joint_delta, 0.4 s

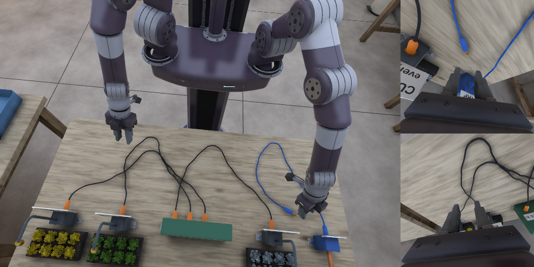R joints 27 -19 91 93 -42 -7 28, 328 -300 157, 34 -7 -94, 20 98 -1, 34. L joints 24 36 70 42 -25 11 35, 509 407 91, 32 23 -92, -59 81 0, 34. Torso joints 882. Base. Camera 646 -4 891, -45 -1 -89, -10 99 4

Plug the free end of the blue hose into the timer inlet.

R500502501497500500500500 L412461685315353625898500 B500500500
